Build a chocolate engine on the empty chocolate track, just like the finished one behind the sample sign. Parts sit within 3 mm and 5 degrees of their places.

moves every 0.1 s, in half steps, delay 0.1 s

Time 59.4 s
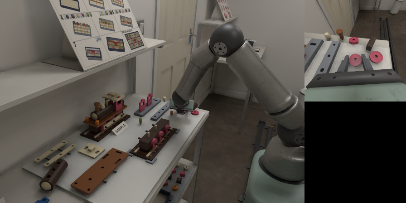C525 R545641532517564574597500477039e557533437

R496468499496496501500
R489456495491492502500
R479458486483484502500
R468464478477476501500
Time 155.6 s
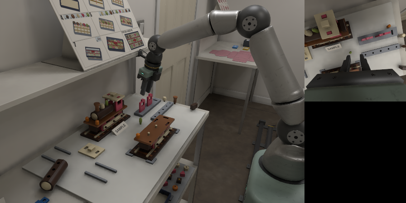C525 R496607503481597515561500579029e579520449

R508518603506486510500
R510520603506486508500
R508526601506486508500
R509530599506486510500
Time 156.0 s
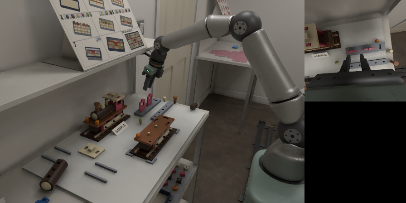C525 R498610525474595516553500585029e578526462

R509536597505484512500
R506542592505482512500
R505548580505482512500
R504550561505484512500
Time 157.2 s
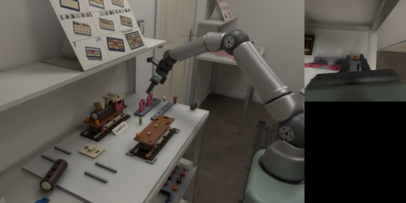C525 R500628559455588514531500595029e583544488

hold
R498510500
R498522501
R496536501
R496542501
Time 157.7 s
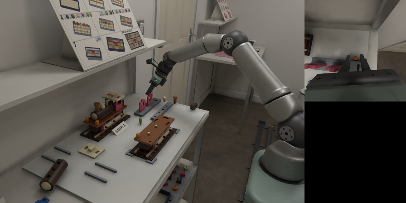C525 R500632559455588514531500595029e582545488

R496540501
R498530501
R500518500502498500500
R500510500
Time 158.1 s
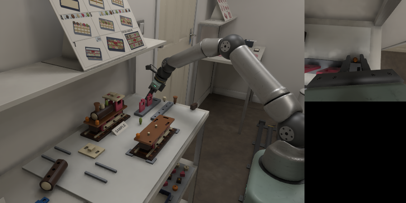C525 R499639559455588514531500595029e581549491

R500502500500500500500
hold
hold
R500500500500500500480
hold
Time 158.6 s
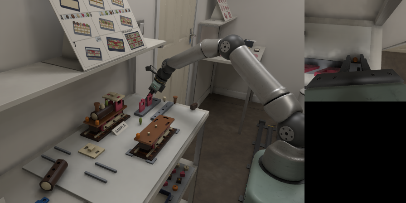C525 R499640559455588514530500595029e581549491

hold
hold
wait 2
R500492500
R500484500
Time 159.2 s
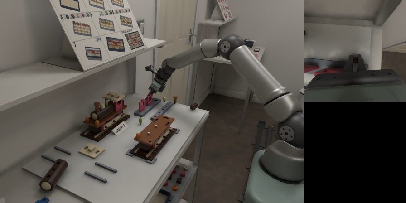C525 R499640559455588514530500595014e581549491

R500468498
R500452492500502500500
R500432473500508500500
R501418455500514498500
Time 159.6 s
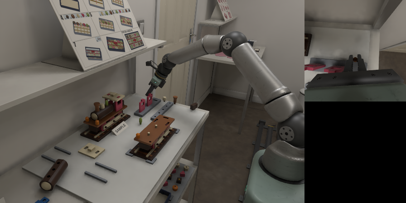C525 R499631558455588515532500595014e582545489

R501416438500516498500
R501424428500518500500
R501432420500520500500
R500438416498520500500
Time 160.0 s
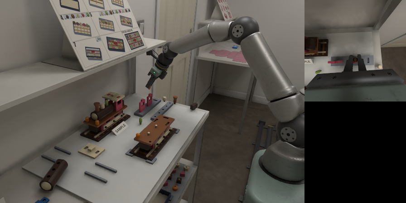C525 R500614544458588521544499590014e583530474

R502444410499520498500
R502450408500520498500
R501458403500520500500
R502464402500522500500
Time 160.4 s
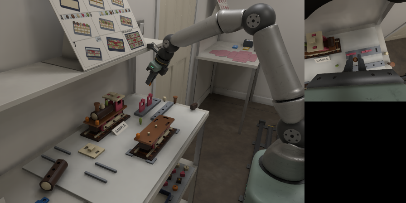C525 R500602524462588527557499582014e586519455

R502472400500522498500
R503480396499522498500
R503488396498522500500
R503494396500522500500
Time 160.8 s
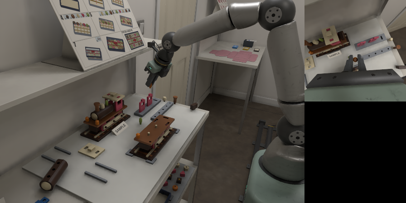C525 R500596501467588533570500571014e590512439

R503502396500522500500
R503510396500522500500
R503518396500522500500
R503526398500522500500
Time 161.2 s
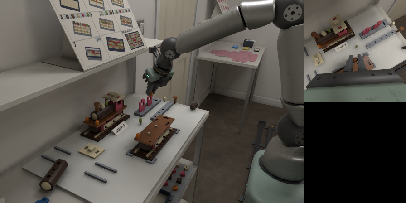C525 R501597478472588538581500559014e595509428

R502536402500522500500
R503546404498522500500
R502554408498522500500
R503562414500522500500
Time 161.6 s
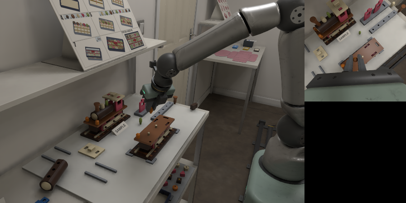C525 R502606456479588542589500545014e593510422

R502564426500520500500
R503560439500516500500
R504546460500512500500
R502530476498508500500
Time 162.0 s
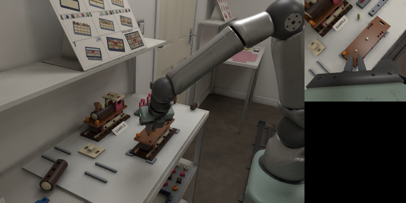C525 R502619441485588545595499532014e584513415

R500514490
hold
hold
R500500500
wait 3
R500502500502500500500
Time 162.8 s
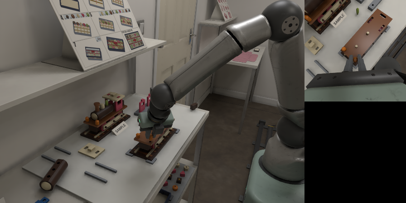C525 R503622439486588545595500530014e582515413

R500506500
R498508500
R498510500
R500510500
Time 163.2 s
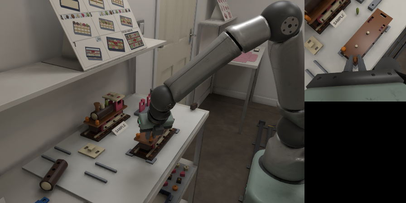C525 R502623439486588545595499530014e581515412

R500512500
R500510500
hold
R500502500
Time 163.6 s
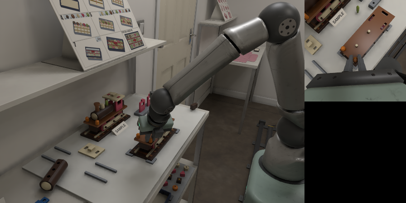C525 R502626439486588545595500530014e580516412

hold
hold
R500502500500500500510
hold
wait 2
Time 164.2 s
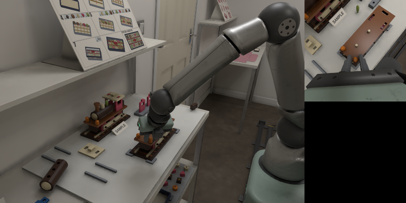C525 R502626439486588545595500530024e580516412

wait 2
R500492498
R501486496
R502474492
R497468487
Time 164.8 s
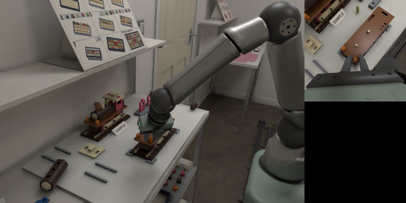C525 R503624439486588545595500530024e581515412

R467474473491504502500
R433488463484508504500
R414502458483512504500
R406510456480512505534
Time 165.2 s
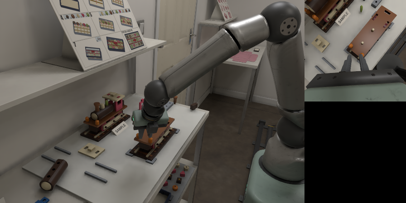C525 R495619433486590541596503527024e579516412

R403516458480512507500
R403518458479512509500
R401518457479512509500
R401518459481512510500
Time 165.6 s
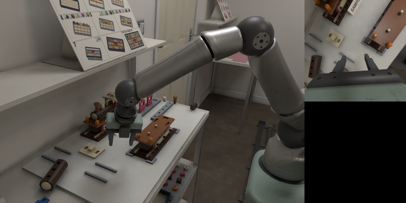C525 R474622424485595528598511516058e564526412

R401518459481514512500
R401518457481514512500
R401518459480514514500
R403518460482514514500
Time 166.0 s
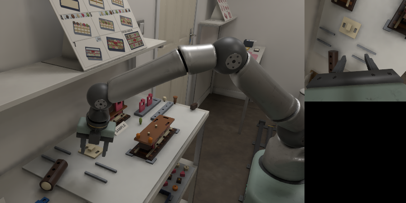C525 R453626414481597516598519504058e550540412

R408516463485514513500
R419516468487512511500
R442512477489508510500
R465506485492506506500
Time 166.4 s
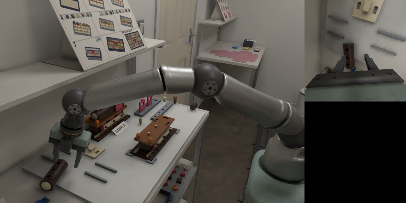C525 R433629406474596507596527491058e538559412

R483502494
hold
hold
hold
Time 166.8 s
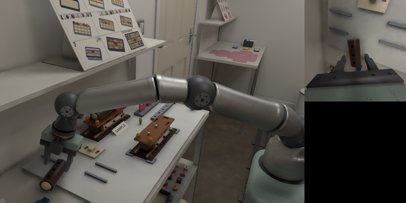C525 R428630404472596504595529487058e535566412

hold
hold
hold
R496508501
R492518500
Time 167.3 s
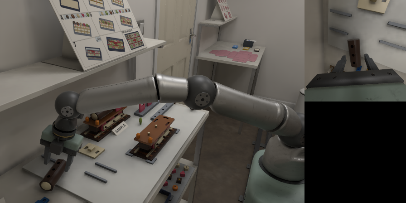C525 R428630405471596504595529487058e535565412

R487532501
R487540501500500502500
R489536501
R491524502
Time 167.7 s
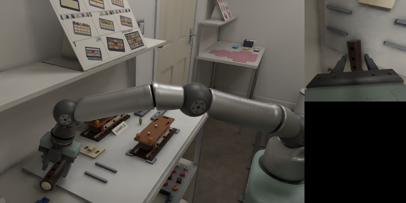C525 R426638405471596504595529487058e533571412

R494516501
R496510499
R498502500
hold
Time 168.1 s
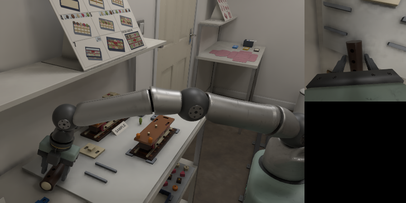C525 R425640405471595504595530487058e532575412

R500500500500500500479
R500500500
hold
hold
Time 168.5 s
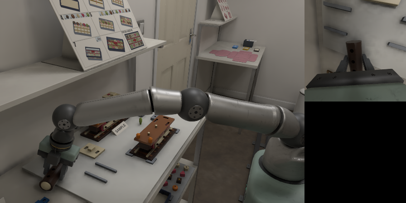C525 R425640405470595504595530487043e531575412

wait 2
R500494500
R502484500
R505464503
R512448509500502500500
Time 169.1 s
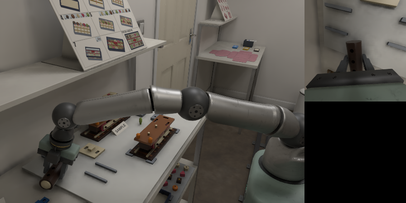C525 R425638405471596504595529487043e532574412

R535438523500508500500
R561438538500510500500
R579442548500510500500e564374524
R584454554500512498500
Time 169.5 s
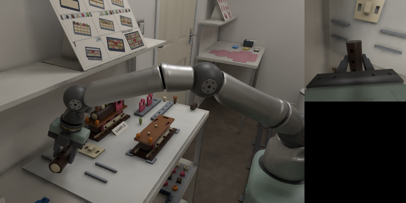C525 R432627410470595505594530483043e539556413

R588462555500510498500
R591468557500510500500
R592474560500510500500
R593476558500510498500
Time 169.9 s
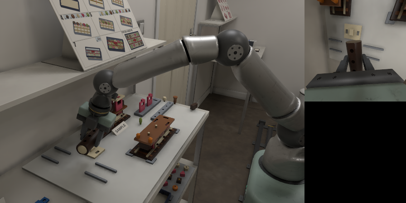C525 R454618424471595508592531475043e554534418

R591480557500510498500
R590484559500508498500
R592490560500508498500
R594492560500510498500
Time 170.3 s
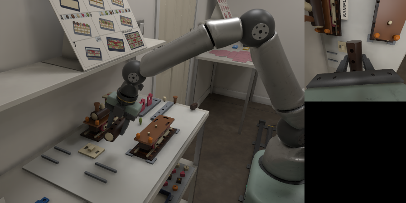C525 R472614435471595510590530470043e570521422

R592498560500510500500
R590504559500512500500
R584512554500512498500
R575520547500512498500
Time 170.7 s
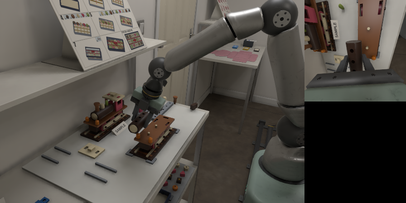C525 R494614450472595512587530461043e585513425

R552524533500510500500
R530522520500506500500
R513514507
R504504501500502500500
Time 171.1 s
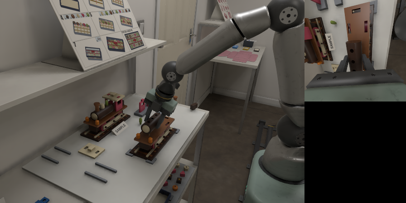C525 R504619456473595514585530456043e591511427

hold
R500498500
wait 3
R500500500
R500502500
R502506500
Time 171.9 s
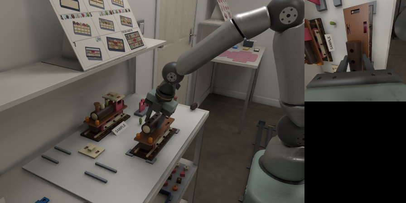C525 R504620456473595514584530456043e590511427

R502508500
R502508500
R500510500
R500512500
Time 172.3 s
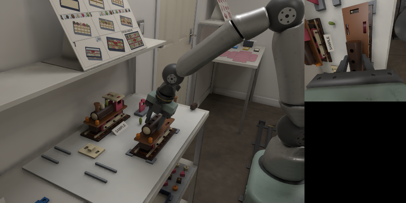C525 R505621456473595514584530456043e590511427

R500512500
R500508500
hold
hold
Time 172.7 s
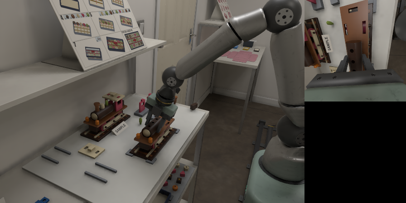C525 R505624456473595514584530456043e588512427

hold
hold
R500500500500500500510
R500500500500500500509
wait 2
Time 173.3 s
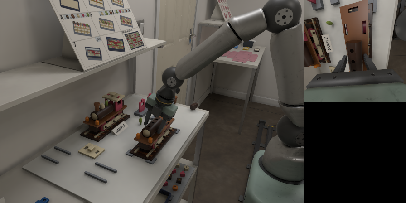C525 R505624456473595514584530456052e588512427

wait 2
R502494499
R505486497
R507474496
R511464497
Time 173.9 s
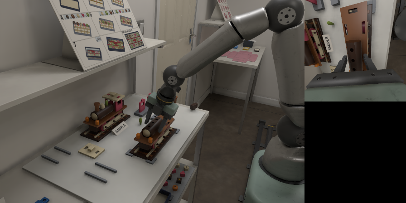C525 R505622456473595514584530456052e589511427

R515460506499498498500
R519464523
R523482557497496495500
R530500586496494493489
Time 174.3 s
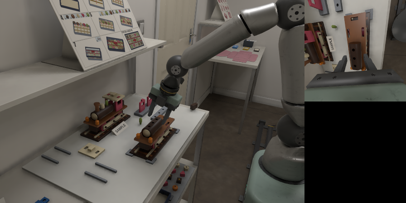C525 R509614459474596513585529457052e596509427

R531512600496492493500
R531516600498492493500
R528518602498492491500
R528520602496494491500
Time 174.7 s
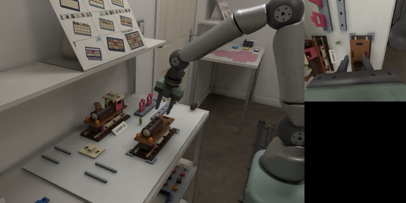C525 R516616481479597509589522461041e593510434

R528520602496494493500
R528520602498492493500
R529520600498492491500
R529520600498494491500
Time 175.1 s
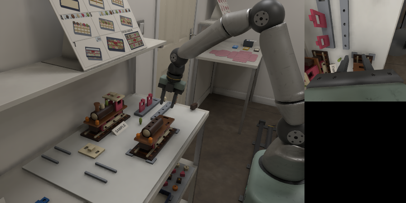C525 R521620500484599505592517465041e587515445

R528520602498494493500
R528522602498492493500e483536568
R528522602498492491500e485540570
R528520602500494492500
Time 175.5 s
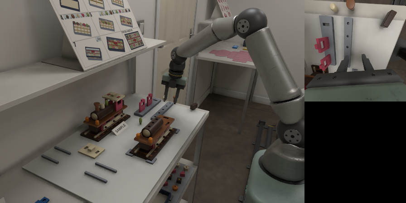C525 R528625526491600502595509471041e582522459

R528522602499494494500
R529522600498492493500
R527520593498494491500
R521516581499494494500
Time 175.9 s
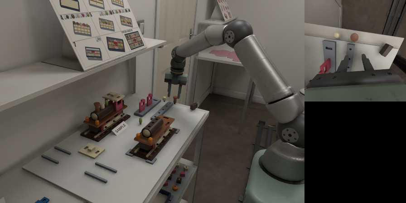C525 R535630548497600500597503476041e579533474

R516512560501496496500
R511508538500498498500
R504504516
hold
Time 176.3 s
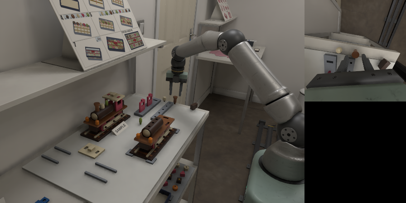C525 R538632559500600500598500478041e578543484

R500500500
hold
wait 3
R500510500
R502520500
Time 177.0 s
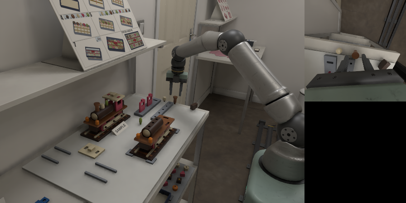C525 R538632559500600500598500478041e578543484

R502528500
R500526500
R500518500
R500510500500500498500
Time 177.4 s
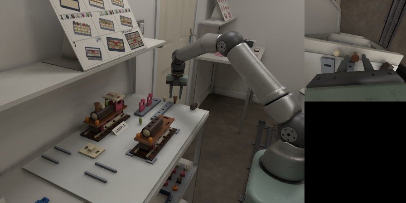C525 R538638559500600500598500478041e577545485

hold
hold
R500500500500500500479
hold
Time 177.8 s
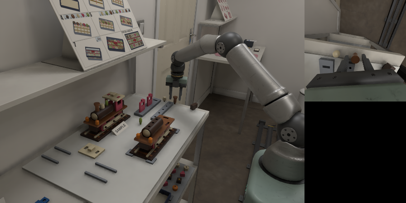C525 R538639559501600500598499478041e576546485

hold
hold
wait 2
R500494500
R500484498
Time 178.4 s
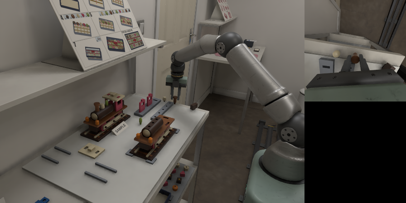C525 R538639559501600500598499478024e576546485

R499466496
R495452486500496500500
R487440462500490500500
R477438433500488500500
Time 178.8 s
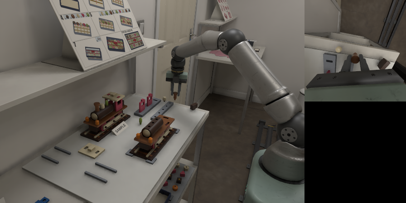C525 R537631557501600500598500480024e577542483

R472444413500486500500
R470452406498486500500
R468460404498488500500
R466464403500488500500
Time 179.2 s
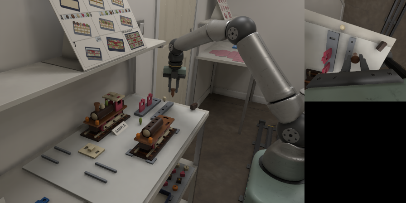C525 R531619538500600500600500490024e579530470

R467466401500488500500
R467470399498488500500
R467474399498490500500
R465476399498490500500
